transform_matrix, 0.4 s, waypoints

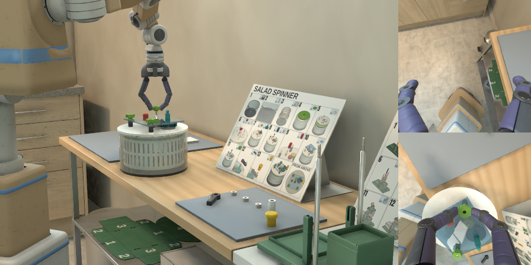R 506 -226 192, 0 0 -100, 43 -90 0, 19, tips 0 -18 145, 0 17 146. L 420 273 251, 34 30 -89, 67 -74 0, 126, tips 0 95 133, 0 -94 134. Base. Camera -1197 -1069 500, 91 37 -21, 37 -93 -1
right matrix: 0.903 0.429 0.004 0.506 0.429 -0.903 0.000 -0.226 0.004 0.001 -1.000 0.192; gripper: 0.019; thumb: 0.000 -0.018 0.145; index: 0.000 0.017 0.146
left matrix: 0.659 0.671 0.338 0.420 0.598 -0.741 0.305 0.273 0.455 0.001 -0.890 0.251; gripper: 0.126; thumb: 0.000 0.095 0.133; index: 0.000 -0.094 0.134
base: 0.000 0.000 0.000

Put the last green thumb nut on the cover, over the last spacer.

right matrix: 0.903 0.429 0.005 0.506 0.429 -0.903 0.001 -0.226 0.004 0.001 -1.000 0.183; gripper: 0.004; thumb: 0.000 -0.002 0.139; index: 0.000 -0.006 0.136
left matrix: 0.659 0.671 0.338 0.419 0.598 -0.741 0.305 0.273 0.455 0.001 -0.890 0.251; index: 0.000 -0.095 0.133
